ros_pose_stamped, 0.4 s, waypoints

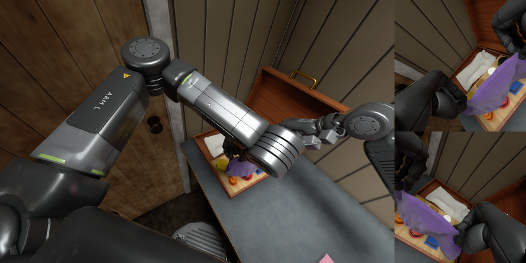R 441 -164 1025, -7 7 -100, 68 73 0, 0, tips 14 35 124, 18 49 125, 4 46 125, -13 47 122, -28 48 109. L 345 -36 1030, 2 -4 -100, -90 -44 0, 5, tips 14 -38 125, 21 -51 126, 4 -65 124, -12 -52 122, -28 -54 109. Base. Head 18 48. Camera 73 22 1430, 63 21 -75, 31 -95 -1
right_pose: {position: {x: 0.4410, y: -0.1643, z: 1.0249}, orientation: {x: -0.366, y: -0.929, z: -0.020, w: 0.045}}
right_gripper: {position: 0.0000}
right_thumb: {thumb_x: 0.0138, thumb_y: 0.0350, thumb_z: 0.1239}
right_index: {index_x: 0.0181, index_y: 0.0487, index_z: 0.1249}
right_middle: {middle_x: 0.0038, middle_y: 0.0464, middle_z: 0.1246}
right_ring: {ring_x: -0.0125, ring_y: 0.0467, ring_z: 0.1219}
right_little: {little_x: -0.0280, little_y: 0.0484, little_z: 0.1091}
left_pose: {position: {x: 0.3448, y: -0.0363, z: 1.0301}, orientation: {x: 0.849, y: -0.528, z: 0.018, w: 0.014}}
left_gripper: {position: 0.0047}
left_thumb: {thumb_x: 0.0136, thumb_y: -0.0380, thumb_z: 0.1247}
left_index: {index_x: 0.0208, index_y: -0.0508, index_z: 0.1256}
left_middle: {middle_x: 0.0040, middle_y: -0.0646, middle_z: 0.1237}
left_ring: {ring_x: -0.0122, ring_y: -0.0518, ring_z: 0.1218}
left_little: {little_x: -0.0281, little_y: -0.0537, little_z: 0.1094}
base: {forward: 0.0000, left: 0.0000, turn_left: 0.000}
head: {pan: 0.316, tilt: 0.839}

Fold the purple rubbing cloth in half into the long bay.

right_pose: {position: {x: 0.4415, y: -0.1634, z: 1.0250}, orientation: {x: -0.366, y: -0.929, z: -0.020, w: 0.045}}
right_thumb: {thumb_x: 0.0175, thumb_y: 0.0567, thumb_z: 0.1156}
right_index: {index_x: 0.0197, index_y: 0.0349, index_z: 0.1191}
right_middle: {middle_x: 0.0041, middle_y: 0.0420, middle_z: 0.1217}
right_ring: {ring_x: -0.0125, ring_y: 0.0466, ring_z: 0.1219}
right_little: {little_x: -0.0279, little_y: 0.0484, little_z: 0.1091}
left_pose: {position: {x: 0.3452, y: -0.0352, z: 1.0300}, orientation: {x: 0.849, y: -0.528, z: 0.018, w: 0.014}}
left_gripper: {position: 0.0002}
left_thumb: {thumb_x: 0.0179, thumb_y: -0.0617, thumb_z: 0.1151}
left_index: {index_x: 0.0194, index_y: -0.0351, index_z: 0.1195}
left_middle: {middle_x: 0.0040, middle_y: -0.0644, middle_z: 0.1236}
left_ring: {ring_x: -0.0122, ring_y: -0.0524, ring_z: 0.1218}
left_little: {little_x: -0.0280, little_y: -0.0536, little_z: 0.1094}
base: {forward: 0.0010, left: 0.0000, turn_left: 0.128}
